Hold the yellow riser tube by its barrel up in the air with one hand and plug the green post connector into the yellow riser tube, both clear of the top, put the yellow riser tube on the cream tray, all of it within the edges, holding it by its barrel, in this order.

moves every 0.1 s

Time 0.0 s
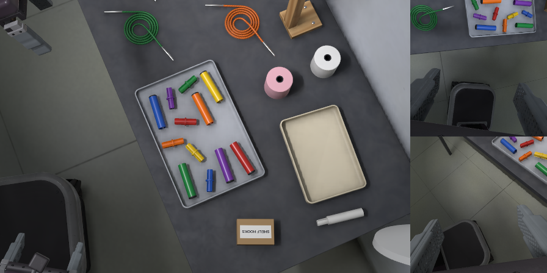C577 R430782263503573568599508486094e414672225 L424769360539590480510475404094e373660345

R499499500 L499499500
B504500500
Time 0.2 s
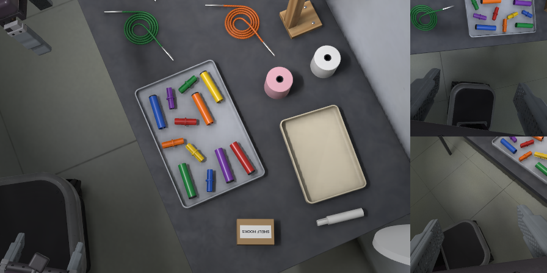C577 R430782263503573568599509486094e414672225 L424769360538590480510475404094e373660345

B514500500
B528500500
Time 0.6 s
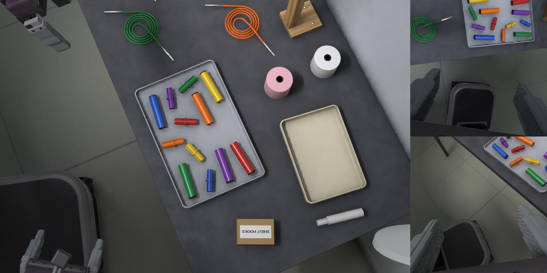C577 R442782265504573568599508486094e425672227 L436769362539590480510475404094e383660347

B558500499
B559500500
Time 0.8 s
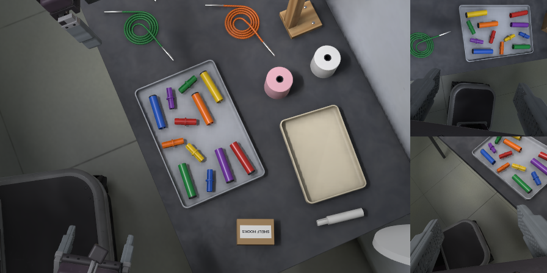C577 R452782267503573568599509486094e436672229 L447769363538590480510475404094e395660349

R498499499 B557500500
B550500500
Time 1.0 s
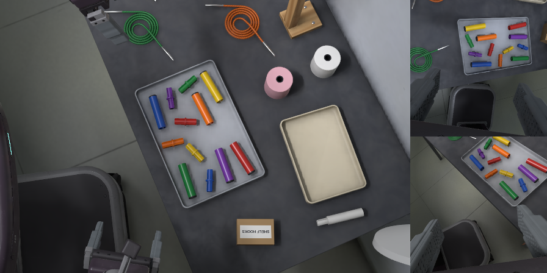C577 R467782269503573568599509486094e448672230 L462769366538590480510475404094e407660350

B540500499
B527500500
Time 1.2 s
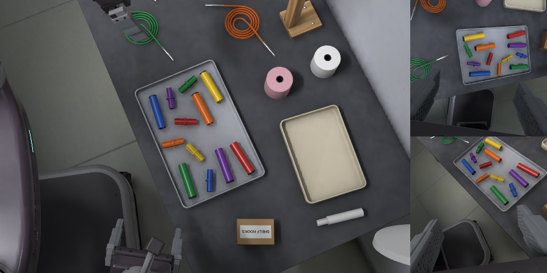C577 R473782270503573568599509486094e457672232 L468769367538590480510475404094e416660352

B513500500
hold
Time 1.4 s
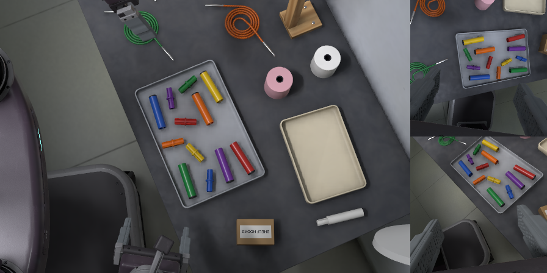C577 R477782271503573568599509486094e460672232 L472769367538590480510475404094e419660352

hold
hold
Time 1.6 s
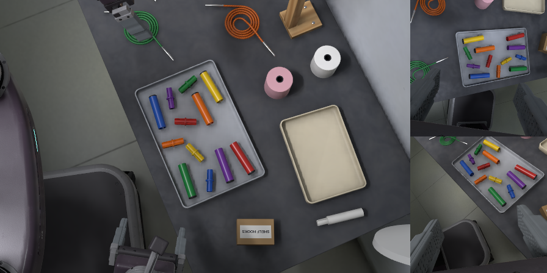C577 R475782270504573568599508486094e460672232 L470769367539590480510475404094e419660352

hold
hold
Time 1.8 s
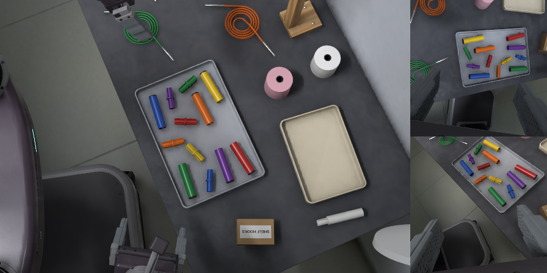C577 R476782270503573568599509486094e460672232 L470769367538590480510475404094e419660352

hold
hold
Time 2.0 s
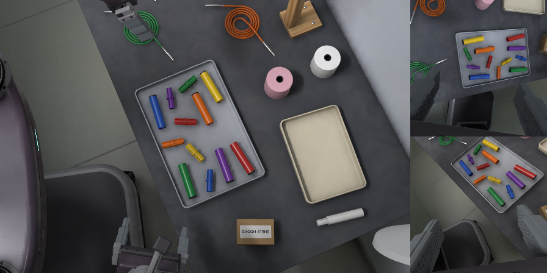C577 R476782270503573568599509486094e460672232 L471769367538590480510475404094e419660352

hold
hold
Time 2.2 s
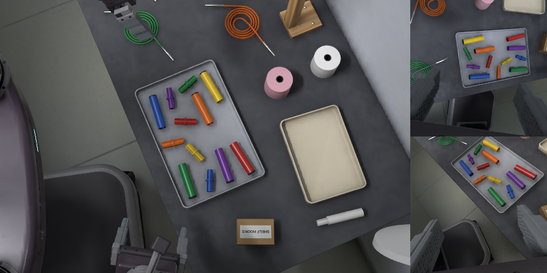C577 R476782270503573568599508486094e460672232 L471769367538590480510475404094e419660352

hold
R500501506 L503505499
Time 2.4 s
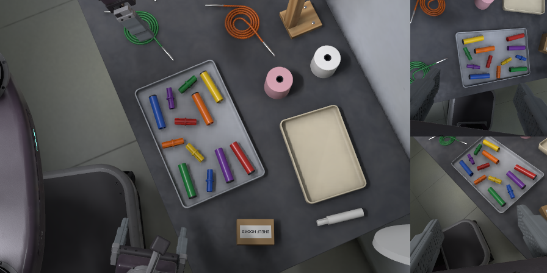C577 R476782271504573568599509486094e460672232 L471769367538590480510475404094e419660352

R499502514499500501500 L506511498500502499500
R498503523496500503500 L510518498500506498500
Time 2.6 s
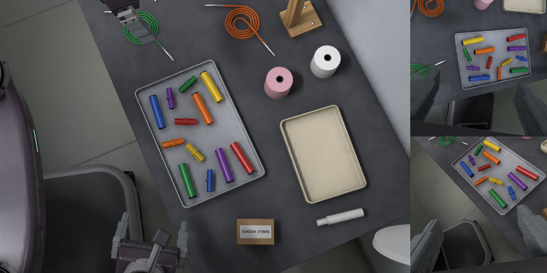C577 R476783274503574567599510486094e461672235 L473772366539590479508475404094e421661354

R497504530493501506500 L513522497501510496500
R497506534489503507500 L514525497501513494500
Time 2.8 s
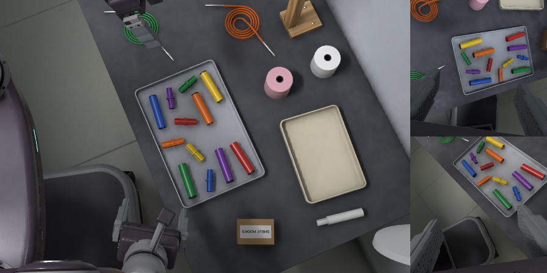C577 R475784281499578562598514484094e461672241 L476778366539589477499475403094e425665356

R497507535486504507500 L514525496501516493500
R497506536484506506500 L514524496501517492500
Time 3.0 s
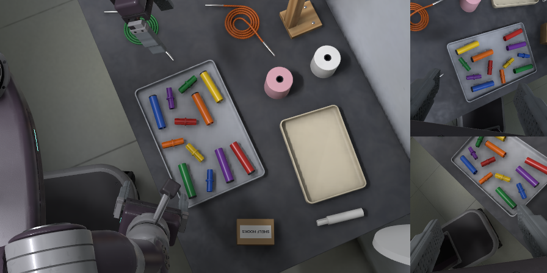C577 R475786288497585553596516479094e459671250 L479783365540587472486476404094e429670360

R497506537484508504493 L514524495502518492494
R498506540485510500500 L514524495502518492500
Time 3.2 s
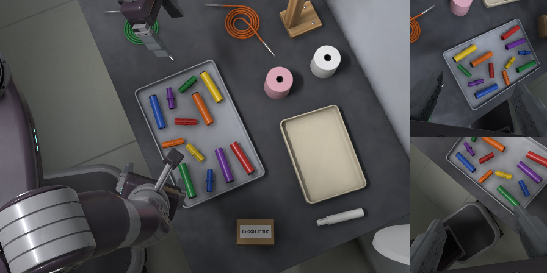C577 R474788296498591542595515471087e457670259 L482789364541585468472478406088e433676363

R500507542487511497495 L514524495501517492495
R501506544490513493500 L513525495501517492500
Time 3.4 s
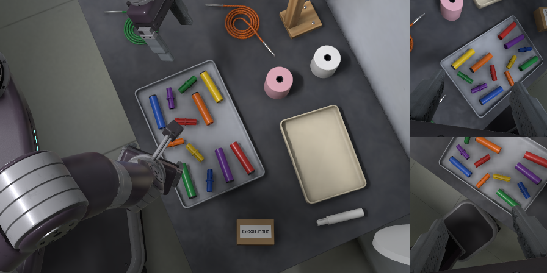C577 R475790305504594533592509463082e454670268 L485794364541583463460480410083e437682365

R502505544494514490495 L513525495502517492496
R501503543498514489500 L513523495502517492500
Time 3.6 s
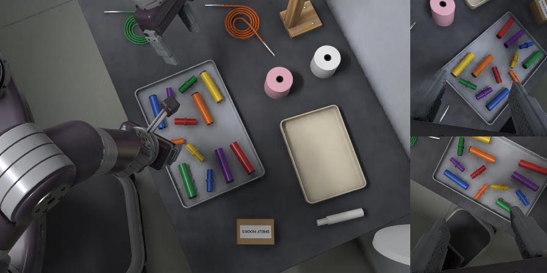C577 R475791314514595528588501453077e449672276 L488799363541581459448484416079e440688368

R501502540502514489496 L513522494501516493496
R500502538506513489500 L513523494501517493500
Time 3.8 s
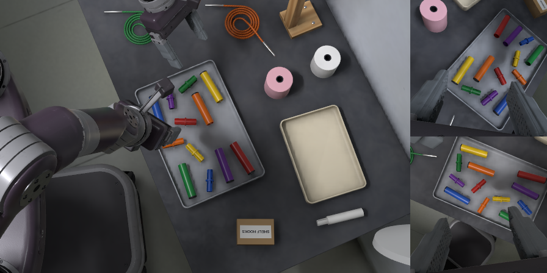C577 R476792323524593528583495444073e443677279 L491804362539580454438486423075e444694370

R501502537509512490496 L513524495502517492495
R501502537512511490500 L514524495502517492500
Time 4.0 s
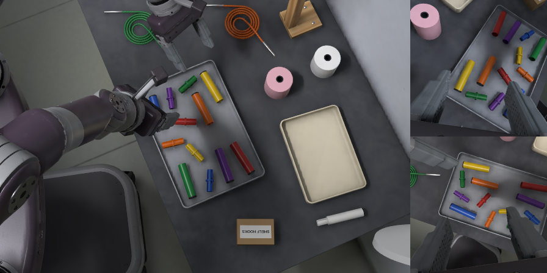C577 R476793331533589531577493437069e436684277 L494810361538578450428491431070e447700371

R501502536514510491500 L514524495502517492500
R500501534514508493500 L514525495501515493500
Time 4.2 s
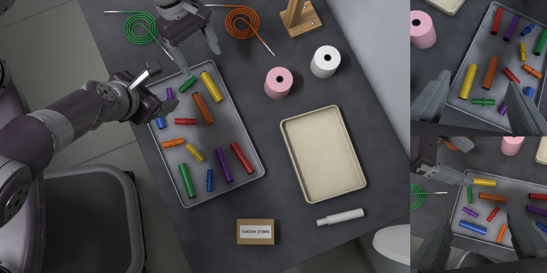C577 R476794337539585536574494432069e431693275 L496814360536577447421494438070e450707373

R500501534512506496500e492527504 L513525496501513494500e509520502
R499501528509503498500 L511521497501508496500
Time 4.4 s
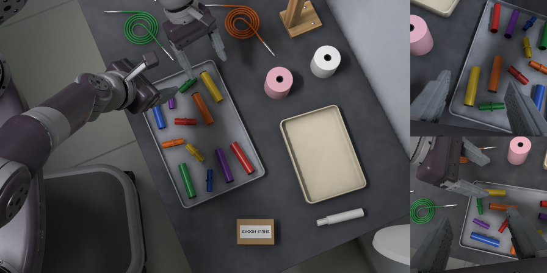C577 R476794346544580541570499428069e430699276 L500820359533576444415499448070e453714373

R499501520505501498500e501509511 L509516498501504498497
R500500509e502503508 L505508498500501499497
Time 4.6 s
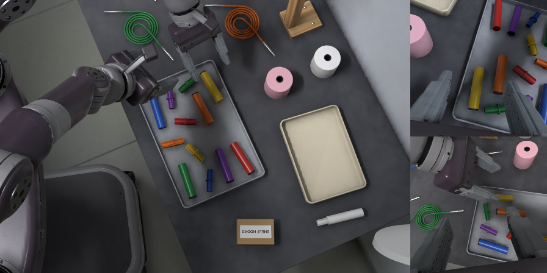C577 R476795350545578543569499428069e429701278 L501823359532576443414499450067e455718374

Re502501504 L502501498500500499500
R499499499501500500500
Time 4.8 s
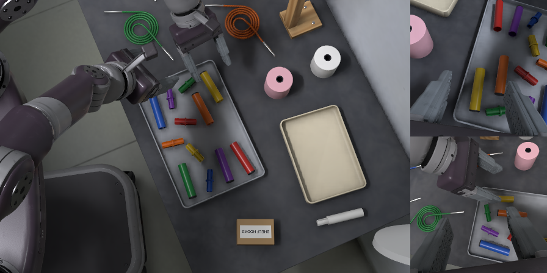C577 R476795350546578543569500428069e430701279 L502824359533575443414499450067e456719374

hold
hold
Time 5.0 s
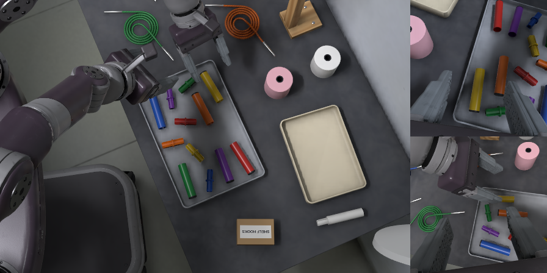C577 R476795350545578544569500428069e430701279 L502824359533575443414500449067e455719374

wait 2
L499499499
R499499497 L498498498
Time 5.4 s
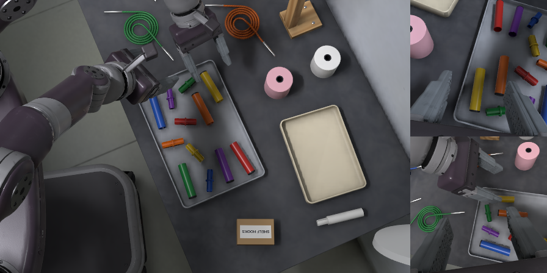C577 R476795350545578544569500428069e430701279 L502824359533575443414500449067e455719374

R499498497
hold
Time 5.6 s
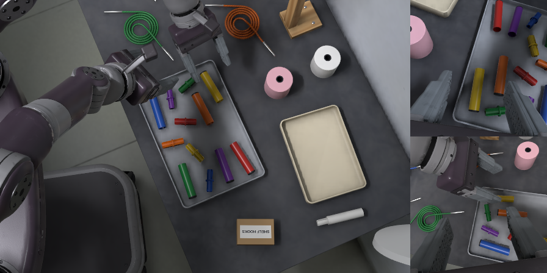C577 R476795350545578544569500428069e430701279 L501823359533575443414500449067e455719373

hold
hold
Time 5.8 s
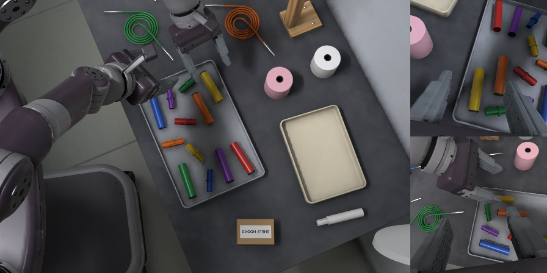C577 R476795350545578544569500428069e430701279 L501823359533575443414500449067e455719374

L499503498500500500460
L499507497501500500460
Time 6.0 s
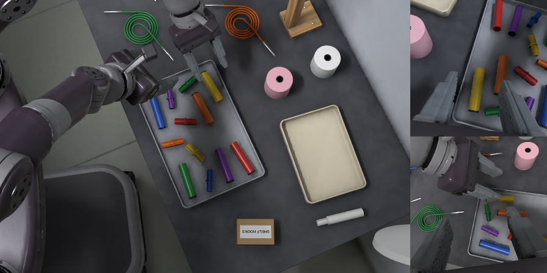C577 R476795350545578544569500428069e430701279 L501825359533575443414500450037e455719374

L498514495501501500473
L498521494
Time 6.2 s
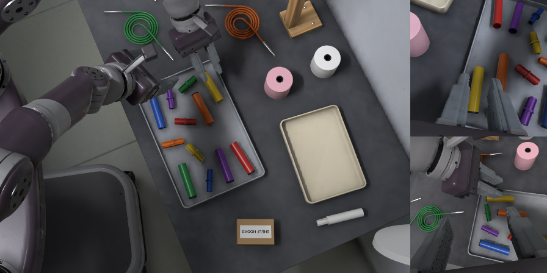C577 R476795350545578544569500428069e430701279 L501827358533576443413500450025e456721373

L500528492
L501530492
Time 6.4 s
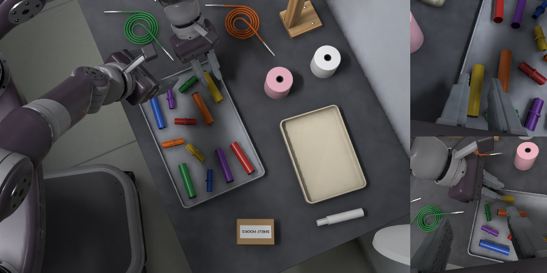C577 R476795350545578544569500428069e430701279 L501834356532576443413500451025e457727373

L501526493
L501520495
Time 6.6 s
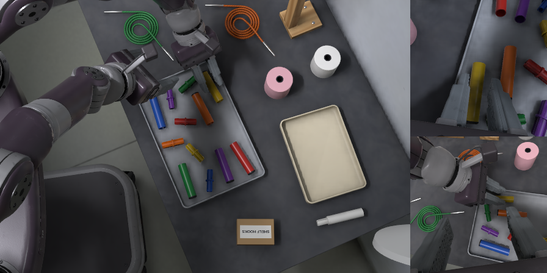C577 R476795350545578544569500428069e430701279 L502839355532576443413499451025e458732372

L501514497
L500509498
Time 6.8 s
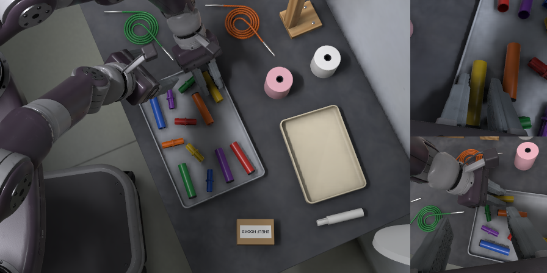C577 R476795350545578544569500428069e430701279 L502843355532576443413500450025e458736372

hold
hold
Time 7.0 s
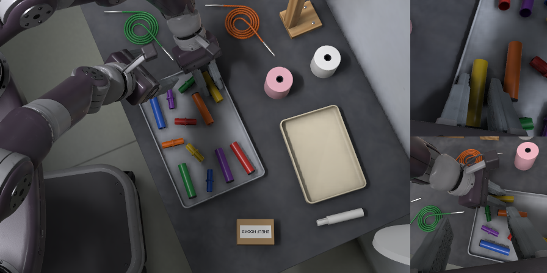C577 R476795350545578544569500428069e430701279 L502843355532576443413500450025e458737372

L499499499
L499499499500500500497
hold
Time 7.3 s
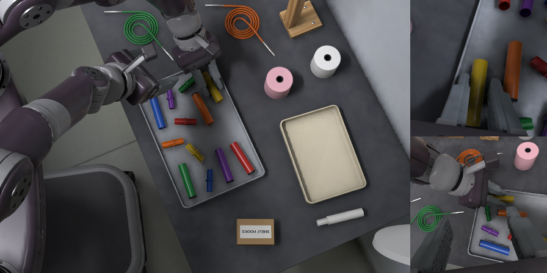C577 R476795350545578544569500428069e430701279 L502843355532576443413500450023e458737372

hold
L499499499500500499477
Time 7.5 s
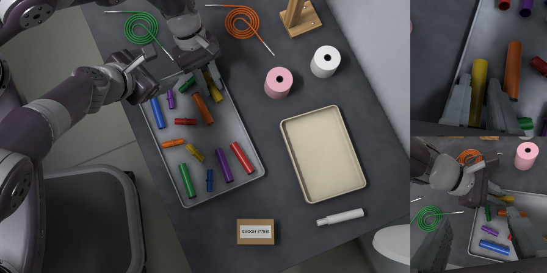C577 R476795350545578544569500428069e430701279 L502843355532576443413500450022e458737372

hold
hold
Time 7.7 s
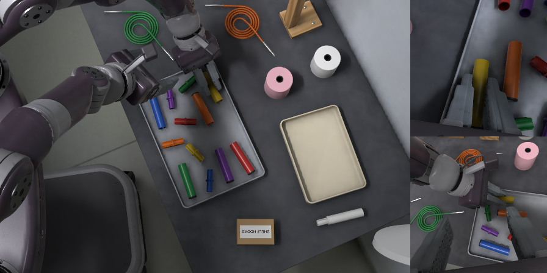C577 R476795350545578544569500428069e430701279 L502843355533575443413500450018e458737372

hold
R500505499 L499493500
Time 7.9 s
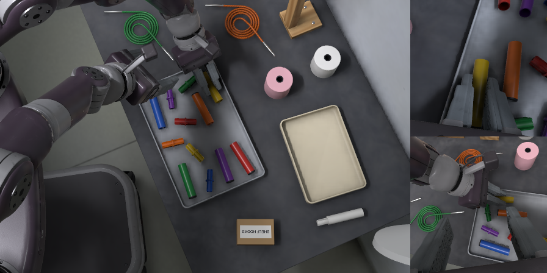C577 R476795350545578544569500428069e430701279 L502843355533575443413500450018e458737372

R502512500 L499487500501500500500
R505523501e507518508 L500477501502503498500
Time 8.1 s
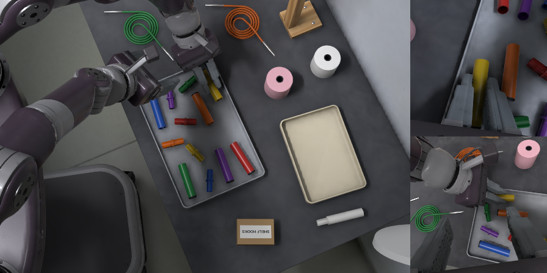C577 R477798350545578543569500428069e430703279 L502840355533576444413501450018e458734372

R508532502e509525513 L501469501503506496500
R510542502 L504461502505509493500
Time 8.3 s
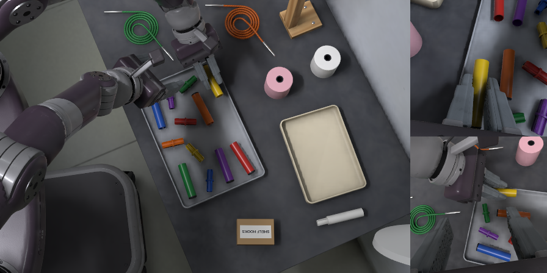C577 R479806351545578543569500428069e432708282 L502833356534576444411506455018e457729372

R512547503 L505457501506512491500
R511545502 L506458500506513491500
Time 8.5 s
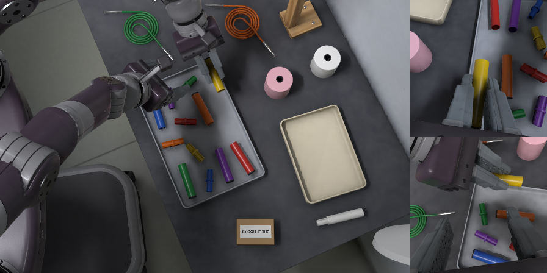C577 R481814352545578543569500428069e434717284 L503826356534576445409513461018e456721371

R508538501 L506464499505511492500
R505527500 L505473499503507495500
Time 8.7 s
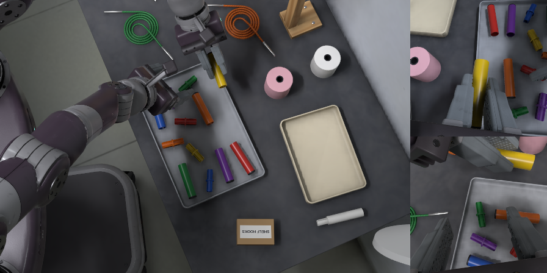C577 R483822352545578543569500428069e436726286 L505819356534577446407519469018e455714370

R504517500 L504482499501504497500
R502507500 L502490499
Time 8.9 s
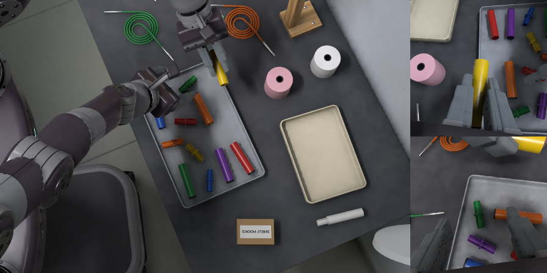C577 R484827352545578543569500428069e436730286 L506815356534576445407522472018e455711369

hold
hold
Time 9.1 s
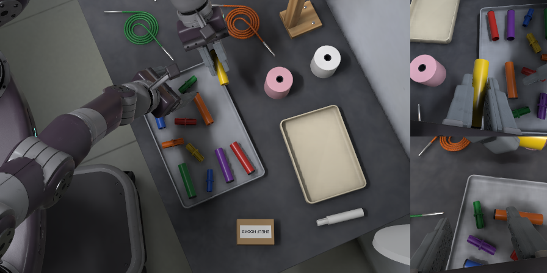C577 R484827352545578543569500428069e436731286 L506814356534576445407522472018e455711369

hold
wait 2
Re503497504
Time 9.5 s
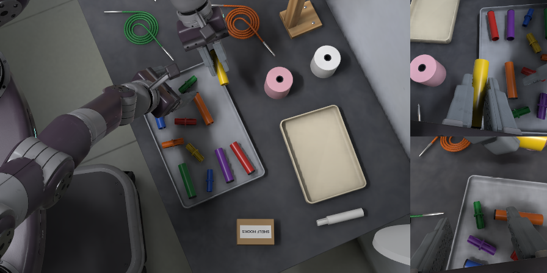C577 R484827353545578544569500428069e436731286 L506814356534576445407522472018e455711369

Le499501498
Re504493508 L499499499501500500500e497502499
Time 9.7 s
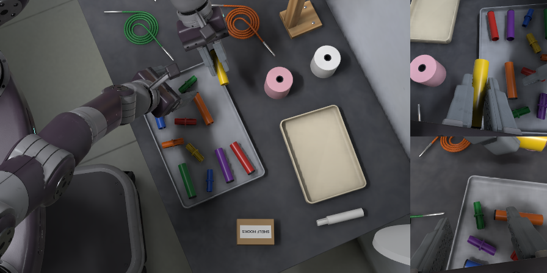C577 R484827353545578544569500428069e437730287 L506814356534576445407522472018e455711369

R499500499500500500460 L499499499
R499501500500500500460
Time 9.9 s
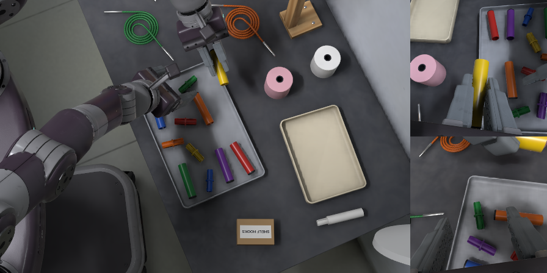C577 R485827353546578544569500428068e438728288 L506814356534576445407522472018e454711369

R498507500500500500460
R499512502500499500488
